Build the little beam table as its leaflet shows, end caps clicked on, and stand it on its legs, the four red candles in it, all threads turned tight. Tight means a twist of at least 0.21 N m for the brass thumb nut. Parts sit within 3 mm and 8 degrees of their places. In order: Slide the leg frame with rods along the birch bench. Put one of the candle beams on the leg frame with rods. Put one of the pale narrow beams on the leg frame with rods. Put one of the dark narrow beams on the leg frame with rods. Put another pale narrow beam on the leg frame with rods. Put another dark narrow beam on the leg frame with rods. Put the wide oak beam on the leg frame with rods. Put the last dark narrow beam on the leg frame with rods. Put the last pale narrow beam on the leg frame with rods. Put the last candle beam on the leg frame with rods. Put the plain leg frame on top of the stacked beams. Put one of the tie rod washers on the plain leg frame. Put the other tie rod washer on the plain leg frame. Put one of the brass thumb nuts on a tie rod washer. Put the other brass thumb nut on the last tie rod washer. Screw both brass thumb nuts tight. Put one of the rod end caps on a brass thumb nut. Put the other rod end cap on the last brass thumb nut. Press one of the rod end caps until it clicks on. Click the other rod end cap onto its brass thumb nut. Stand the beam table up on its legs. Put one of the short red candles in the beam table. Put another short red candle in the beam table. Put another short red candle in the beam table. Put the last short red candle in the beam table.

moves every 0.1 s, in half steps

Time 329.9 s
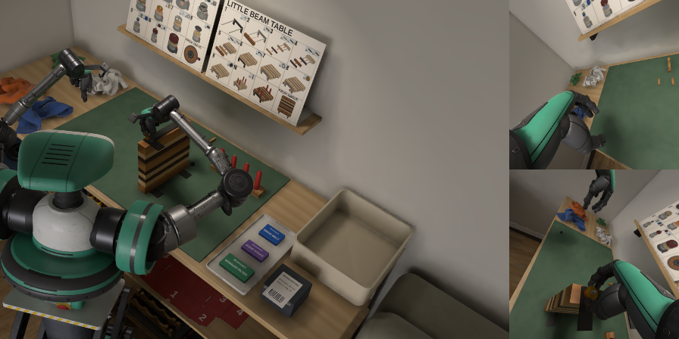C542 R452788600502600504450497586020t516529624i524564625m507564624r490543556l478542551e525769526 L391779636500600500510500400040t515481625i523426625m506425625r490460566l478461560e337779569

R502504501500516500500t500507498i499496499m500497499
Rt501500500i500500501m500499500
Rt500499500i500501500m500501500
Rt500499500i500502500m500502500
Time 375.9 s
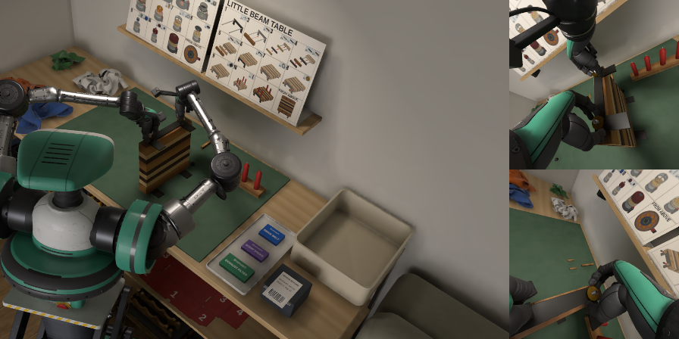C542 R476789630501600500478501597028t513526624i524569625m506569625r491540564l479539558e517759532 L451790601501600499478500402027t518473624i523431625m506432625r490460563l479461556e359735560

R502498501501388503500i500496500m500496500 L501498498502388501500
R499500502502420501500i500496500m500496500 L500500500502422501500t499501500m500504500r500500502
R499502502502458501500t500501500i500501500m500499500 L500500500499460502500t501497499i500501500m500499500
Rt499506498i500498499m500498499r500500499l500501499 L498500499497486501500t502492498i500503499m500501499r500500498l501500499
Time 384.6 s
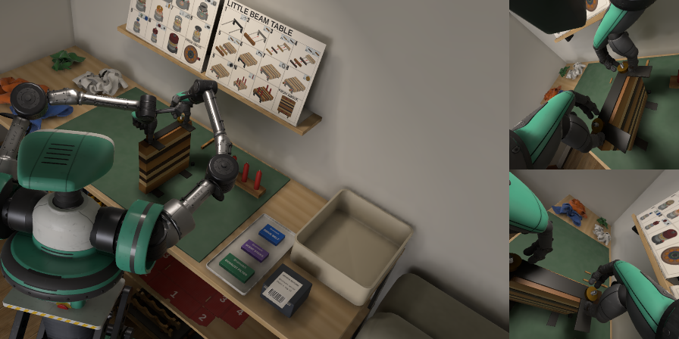C542 R476790630500600501437499577033t514523624i524570625m506571625r490540565l479539559e514764536 L451790602501600499521499402033t515477625i524429625m506429625r490460566l478460559e373732556

R499498502499532502500t502501500 L497498498502556501500t500495499i500502500m500501500
Rt501509499i499496500m500495499r500500499l500501500 L497498498502534501500t501490498i499505499m500504499r500500498l501500499
R500498500500506500500t501517496i499492498m500492497r500500497l501500497 Lt501484496i499507498m500507498r500500497l500500497
Rt501518495i499491498m500491497l501501497 Lt500501500i501500500m500500501r500500501l500500501
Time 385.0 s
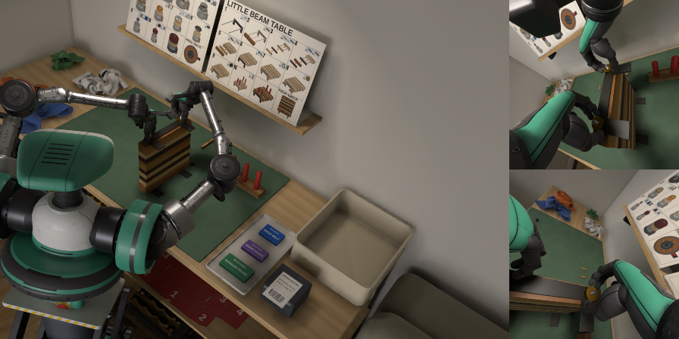C542 R476790630500600500448500586024t516528624i523567625m506566624r490540564l478539558e516763534 L451790601500600500496500400024t514472624i523434625m506433624r490460564l479461558e366732557

Rt502523492i499489497m499490496r500500497 Li501497501m500503501
Rt503535484i498483494m499484493r500500497l501501498 Lm500503501
R499498502t503534484l500500498 Lm500505500
Rt503536483i497480493m500484493r500500497l500500498 Lt500498500i500501500m500500499
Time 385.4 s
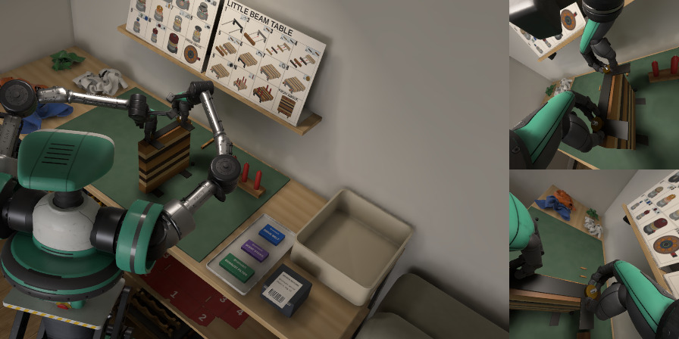C542 R476790630500600500448500586019t516531623i524566624m506563623r490540561l479540555e516763534 L451790602500600500496500400027t515475624i524431625m506436625r490460566l479461560e366732557

Rl500500498 Lt502482496i499509498m500507497r500500498l500500498
Rr500501497l500501498 Lt503468489i498516495m499513494r500500497
Rt503528488i498484495m499488496l500501498 Lt502476492i498511497m500511496l501500497
Rt503524491i498486496m499490497r500501498l500501498 L499498502t502476491i499509497m500511495r500500497
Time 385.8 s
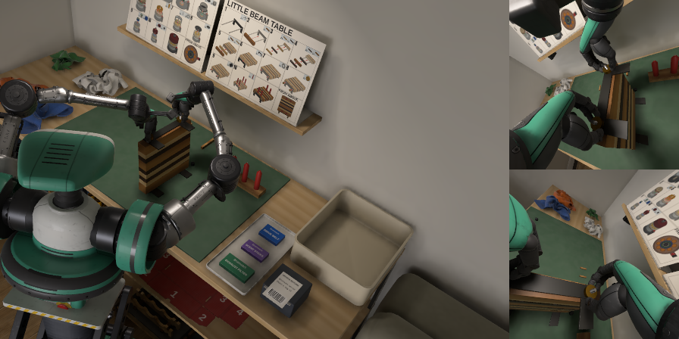C542 R476790631500600501448500586019t515531623i523566625m507563624r490541558l478541553e516763534 L451790601500600500496500400020t515471624i524436624m506437624r491460564l479461558e366732557

Rt503523492r500501498 Lt503473489i498511496m500513494r500500497l501499497
Rt503522492i498487496m499491496l500501499 Lt503469487i498513496m499515493
R498500499500512500500t503521492r500501499 L499498502500510500500t503466485i498515495m499517492r499500497l500500498
R500500500500530500500t503521493m500492497r500502499 L499498502500524500500t503465484r499500497l500500498
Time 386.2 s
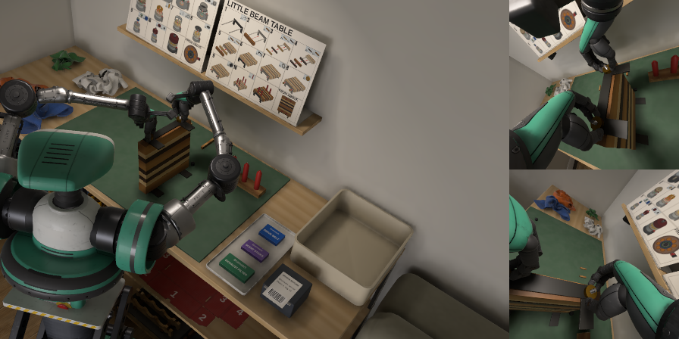C542 R476790631500600501450499587019t514531623i524566625m505563624r490542556l478542551e516763534 L451790601500600500494500400019t516470624i523436624m506437624r490460561l479460555e366732557

R500498500500544500500e507478488 L499498502500534500500t503467485l500500498
R499498502500550500500t505523492i498487496m500491496 L499498502500538500500t501468486i498514495m500515493r500499497l500499498
R499500502500550500500t508527489i498486495m500489495 L501498503500540500500t499470487m500513494l500499498
R501500503500550500500t509531487i498486495m499487494 L502498501501540498500i498514495e467512508
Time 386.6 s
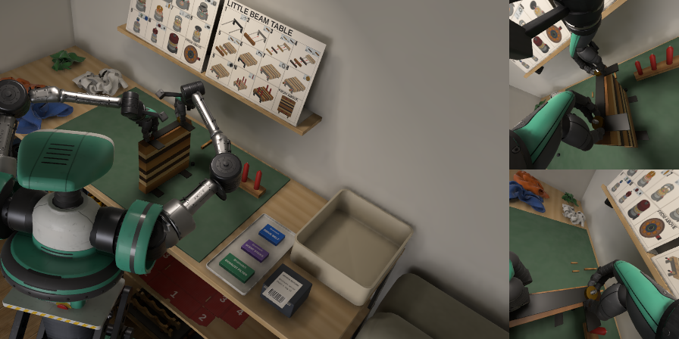C542 R476790630500600501480499598019t511529624i524563624m506563624r490543556l478542551e517759532 L451790601500600500470500405018t517470624i524435625m506440624r490459558l479459552e359735560

R501500503500550500500t510532486 L502498501501540498500t499472489m500509496r500499499l500499499
R501498503500550500500i497488496 L502498501500540500500t499474489i498513495l500499499
R501498503500540500500t512531487 L502498501500532500500t498475490m500507496r500499499
Rt513530488 Lt498476491i498514496r500499499
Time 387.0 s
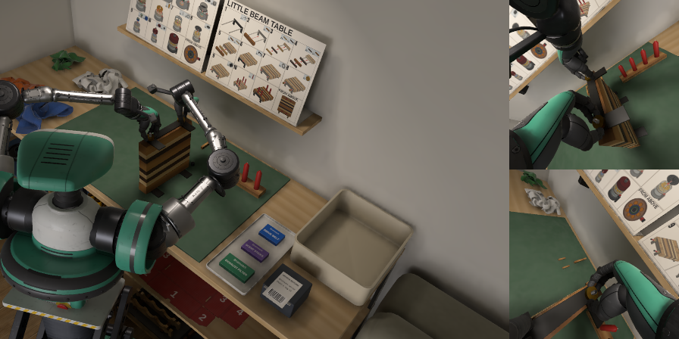C542 R476790630500600501511499599018t510530623i524562624m505563624r490543556l478542551e515756533 L451790602500600500447500415018t517470623i524434625m506440624r490458557l478458551e354738561

Rt514529488i497489496m500488495 L503498499t498475490
Rt514528489i498490497m500489495 Lt498473489i498516495m499509496r499499499
Rt514527490i498491497m500490496
Rt513526490
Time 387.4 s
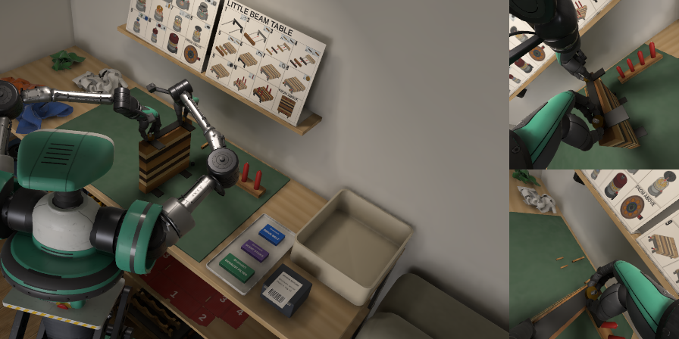C542 R476790630500600501513499599019t513529624i524563624m505563624r490543556l478542551e515756533 L451790601500600500446500416018t517469623i524433625m505440623r490457556l478458551e353739562

Rt508517495i498494498m500493498 Lt498482494i498511497m500506498
Rt501504499i499499499m500498499 Lt500496499i499503499m501501499
Rt498500500i500501500m500501500 Lt500501500i500499500m501499500
Rt499500500i500502500m500502500 Lt500501500i500498500m500498500
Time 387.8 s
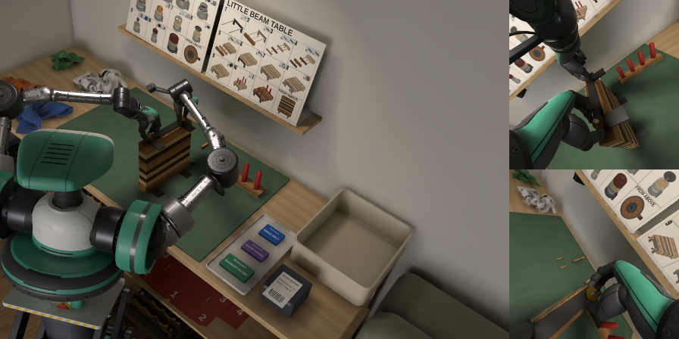C542 R476790631500600501513499599022t512527624i524563624m505564624r490543556l478542551e515756533 L451790602500600500446500416021t517472624i524433625m506439624r489457556l478458551e353739562

Rt500500499i500502500m500503500 Lt500501500i500498500m500498500
Rt500500499i500503500m500503500 Lt500501499i500497500m500498499
Rt501495499i500506500m500505500r500499502l500499501 Lt499504500i500496500m500493500r500501502l500501501
Rt502495500i500505501r500496503l501498505 Lt498505500i500498500m501493501r501502506l501503503
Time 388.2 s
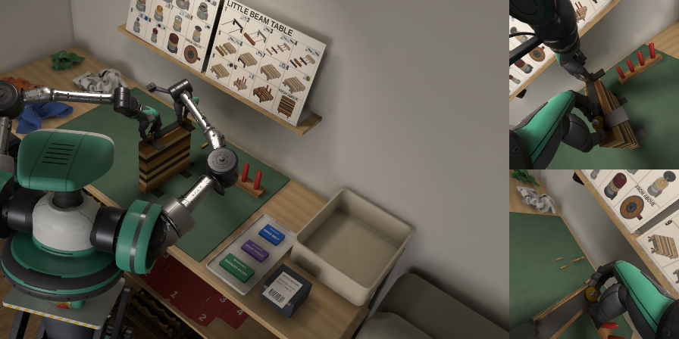C542 R476790631500600501514499599028t512524624i524567624m505568625r490543556l478542551e515756533 L451790602500600500445500416027t517474623i524430625m505435623r489458556l478458551e354739562

R500500500t503496501m501503501r500499505l500499503 Lr500501504l500501504
Rt502500501i500502501m501502501r500499504l501499506 Lm501497501r500501503l500501503
R500500500500490500500r500500506 L501500498500494500500t499500501r500501505l500499504
R498500499498460499500l501499504 L501500498500470500500r500501505l501501505
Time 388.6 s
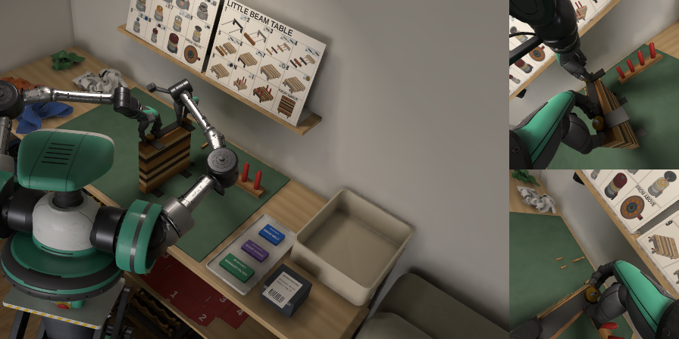C542 R476790631500600501511499599035t515521625i524571625m506571625r490541562l479540557e515756533 L451790602500600500446500416034t515478624i524429625m506429625r490460561l478460555e354738562

R501500498498430499500r500500504 L500500500500446500500l501501504e541470482
R502498497500414500500e514528496 L503498499500434500500r500500502
R504498498501422503500 L501498498500438500500
R500498500502452501500 L500498500500462500500
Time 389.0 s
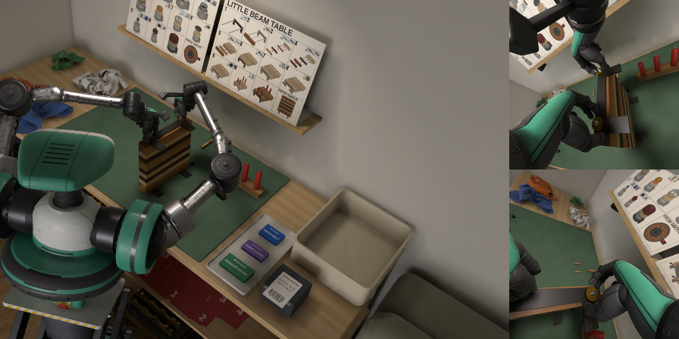C542 R476790630500600500462500593034t515522625i524571625m506571625r490541566l479539559e517761533 L451790601500600500483500402034t515478625i524429625m507429625r490460566l479461559e363733558

R497500501502480501500
L497500501
R500498500500500500500
hold
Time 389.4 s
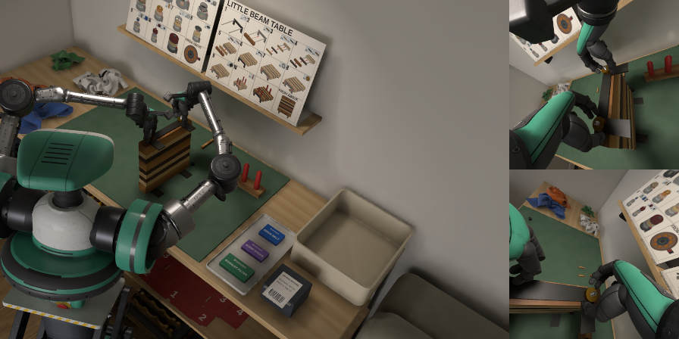C542 R476790631500600501454499589034t515522625i524571625m506571625r490541566l479539559e516762534 L451790602500600500489500401034t515478625i524429625m507429625r490460566l479461559e364733558

hold
hold
R500500500t500501500 L502500501
R502500501t500503500i500498500m500498500 Lt500498499i500502500m500502500
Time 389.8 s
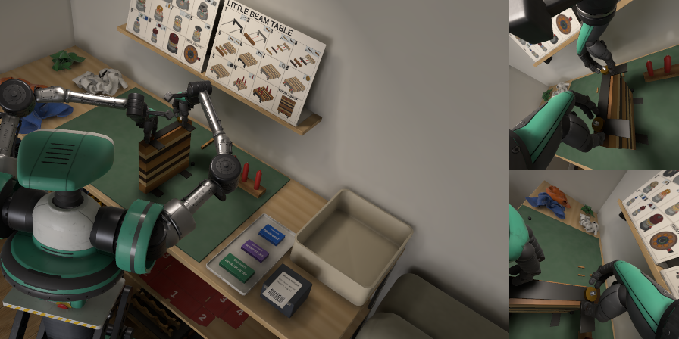C542 R476790631500600500454500589034t515522625i524571625m506571625r490541566l479539559e516762534 L451790602500600500489500401034t515478625i524429625m507429625r490460566l479461559e364733558

Rt501506499m500497499 L502500501t500495499i500501500m500501500
R503498499t500502500i500498500m500498500 L502498501t501489498i499503500m500504499r500499499l500500499
Rt500505500i500495500m500495500 Lt500501500i500503500m500504500r500499500l500500501
Rt500499500i500495500 Lt500501500i500504500
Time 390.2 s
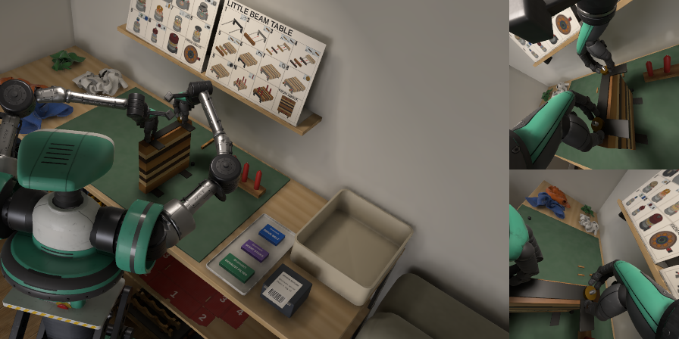C542 R477790631500600501454500589026t515526625i524567625m506567625r490541566l479539559e516762534 L452790602500600500489500401028t515475624i523432625m506433625r490459565l478461559e365733558

Ri500495500m500495500 Lt500502500i501504500m500503501r500500501
Rt500502500i500499500m500499500 Li500504500m500504500
Rt501519495i499492497m500493497r500500499l500500499 Li500504500m500504500
Rt503533488i498485495m499487494r500500497l500500497 Lt501496500i499500500m500501500l501500499
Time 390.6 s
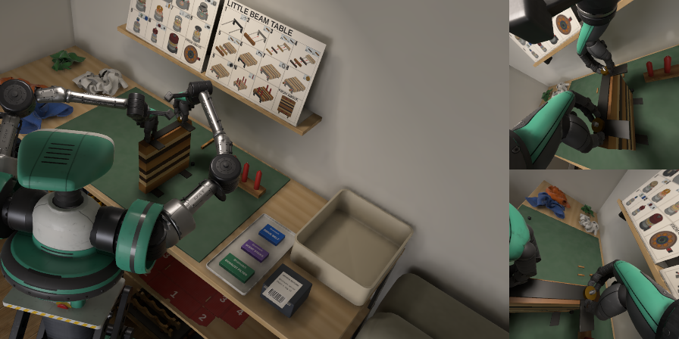C542 R477790631500600500454500589021t515528624i524565625m506562624r491541565l479539559e516762534 L452790602500600500489500401025t515477624i524437625m506437625r490460566l478461560e365733558

Rt505540481i497480492m499483491 Lt502480495i499507498m499507497r500500498l501500498
Rt505537483m499485493r499500497 Lt504466488i498514495m499514493r500500497l501500497
Rt504536484i497478492m500487494r499500497l501501498 Lt505460482i498519493m499518491
Rt504533485i497479492m501489495l501501498 Lr500500497l501500497
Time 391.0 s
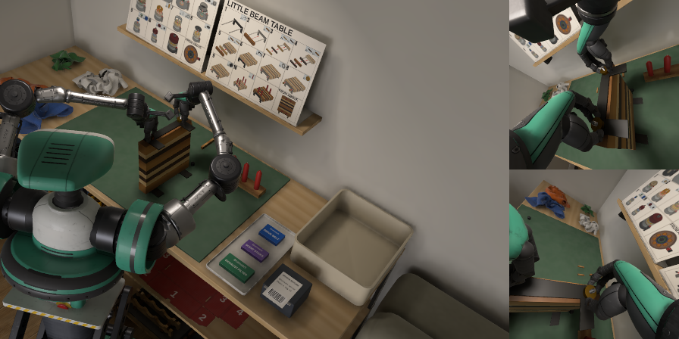C542 R477790631500600501455500589017t515530624i525565625m505559623r490541561l479540555e517762533 L451790602500600500489500401019t515472624i524439625m506439624r490460563l479461557e365733558

Rt503531487i497480493m501491496r500500497l501501498 Li497518493m499518492r500500497
R497500501500502500500t503527489i496484495m501493497r500501497l500500498 L502498501500502500500t504464484i496517493m499517492l501500497
R496500500500516500500t502524492i497486496m500494498l500500498 L500498500500512500500t503468487i497515494m500515493r500500497
R497500501500532500500t502521493i497487496m500495498r500501497l500500498 L499498502500526500500t502471489i497513495m501512494l500500498
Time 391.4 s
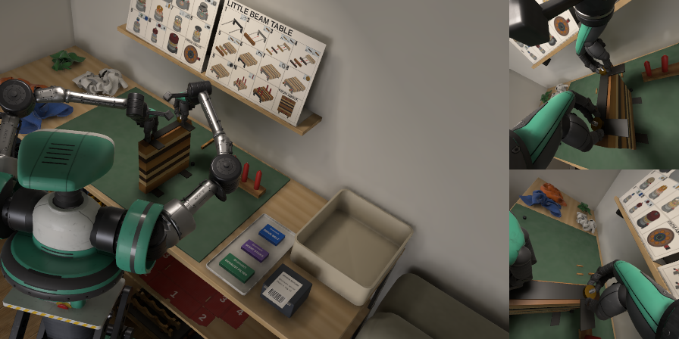C542 R477790631500600501461499592018t514530624i524565625m506560624r490541558l479540553e517762533 L451790602500600500484500401019t516472624i524438625m506439624r490460560l480461554e364733558

R497500501500542500500t502520493i497486495m500495498l500501498 L499498502500534500500t502474491i498512496m500510495r500499497l500500498
R497500501500544500500t503519494i498488496m500496498r500501498e500476493 L499500502500536500500t500477492i498511496m500509496l500499498
R499500502498544499500t505518495i498489497 L502500501501534498500t498479493i499511497m500508497r500499498
R499500502498546499500t507519494r500502499 L502498501501534498500t496479493r499499498l500499499
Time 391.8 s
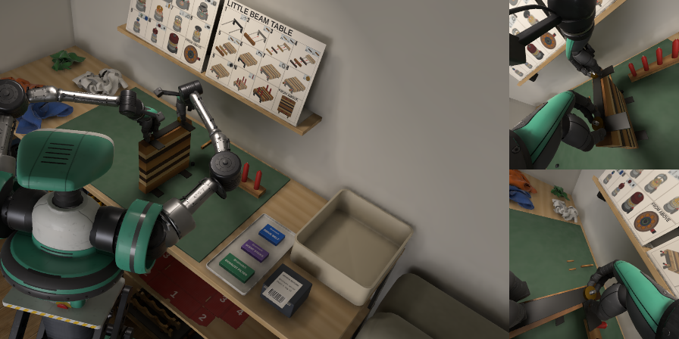C542 R477790631500600500489500599018t510529624i524563625m506561624r490542556l478541551e517758532 L451790602500600500462500408019t520473624i524437625m506440624r490459558l479460552e358735560

R499500502500546500500t509520494m500494498 L500500500500534500500t494479493m500507497l500499499
R499500502500542500500t511521494 L500500500500534500500r499499499
R499500502500528500500 L503500499500522500500t498481494i498512496m500504498r500499499l500499499
Rt514520494m499495498 Lt498482495r500498499
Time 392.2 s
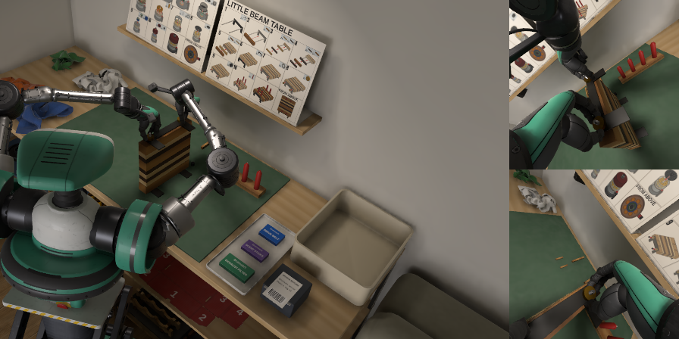C542 R477790631500600500513500599016t509530624i524563625m506559624r490543556l478541551e515756533 L451790602500600500446500416019t516473624i524436625m506441624r490458556l478459551e354739562

Rt513518495m499497499
Rt514517495m500499499 L504500498498502499500t498481494
Rt514516495 Lt498480494
hold
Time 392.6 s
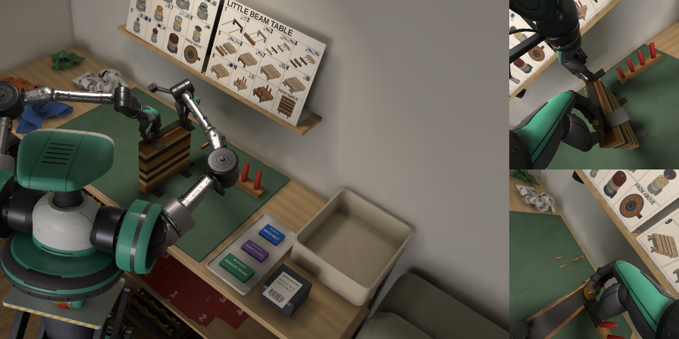C542 R477790631500600500513500599016t510530624i524563625m506559623r490543556l478541551e515756533 L451790602500600500445500416019t516473624i524436625m506441624r490457556l478459551e354739562

Rt507508498i499495498m500499500 Lt499489497i499506498m500502499
Rt499500500i500499500 Lt501500500i500501500m500501500
Rt499499500i500501500m499501500 Lt500501500i500499500m500499500
Rt500499500i500502500m500502500 Lt500502500i500498500m500498500
Rt502499500i500503500m500503500 Lt499501500i500498500m500498500
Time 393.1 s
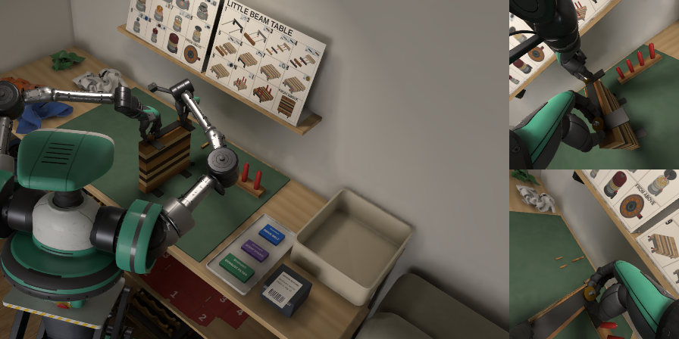C542 R477790631500600500513500599020t508527624i524564625m506560623r490543556l478541551e515755533 L452790602500600500445500416023t516475624i524435625m506439624r490457556l478459551e354739562

Rt502498500i500503500m500503500 Lt500502500i500497500m500498500
Rt505494500i500506500m500509501r500498504l500500502 Lt500505500i500494500m500490500r500502504l500500503
Rt507494500m500510501r500499503l500499503 Lt499503500i500495500m501490500r500501503l500501503
Rt507496500m500507501r500498507l501498506 Lt499501500m501492501r500502507l501502506
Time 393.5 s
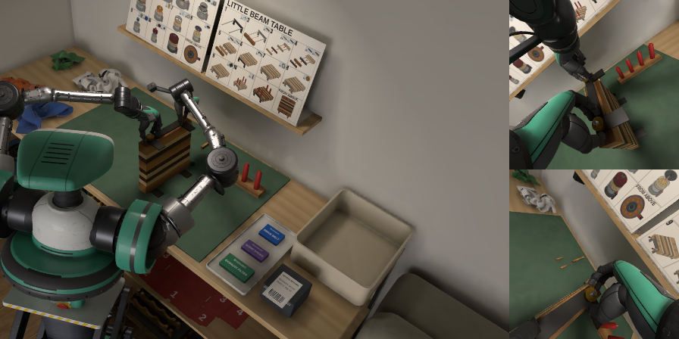C542 R476790631500600500513500599032t512522624i524570625m506568624r490542558l478541553e514755533 L451790602500600500445500416034t516479624i524430625m506431624r490458558l478459553e354739562

Rt503500501r500499504 Lr500501504l500501504
R500500500500486500500i499501500r500500504l500500503 L501498498500486500500r500500504l500500503e512486491
R501498498500462500500r500500502l500500502 L501498498500460500500t500499500r500500502l500500502
R501500498500442500500m501501501r500500502l500500502e517516494 L501498498500440500500r500500502
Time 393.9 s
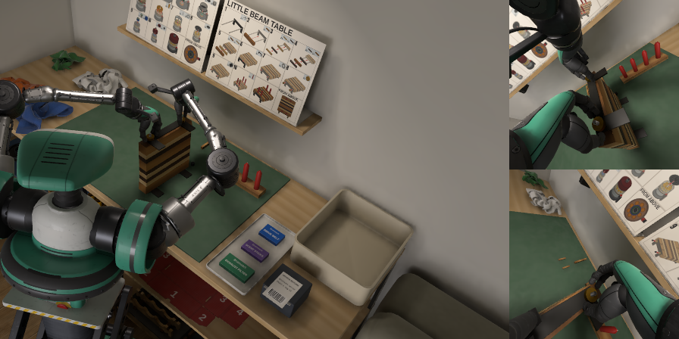C542 R476790631500600500503500600034t515522625i524571625m506571625r490541563l478540557e515757533 L451790602500600499455500411035t515478624i524429626m507428625r490459563l478460557e356737561

R504498498500432500500 L502498501500432500500r500500502
R501498498502444501500r500500502 L502500501502446501500r500500502l501500501
R500498500502470501500r500499501 L500500500502472501500r500501501
Rr500499501 Lr500501501l500500501
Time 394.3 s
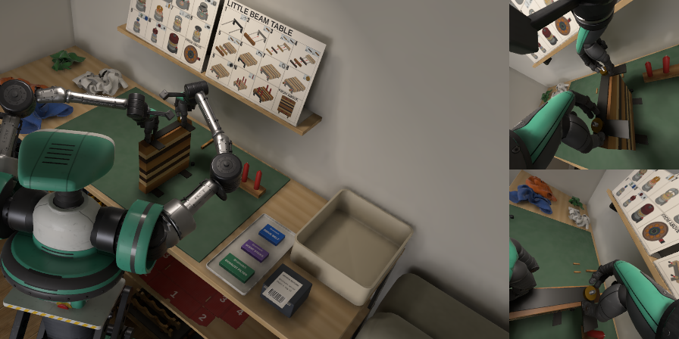C542 R477790631500600500467500595035t515522625i523572625m507572626r490541565l478539559e517760532 L452790602500600500489500401035t515478624i524429626m507428625r490459565l479460559e365733558

L497498501500500500500
hold
Rt500501500i500499500m500499500 Li500501500m500501500
R500500500
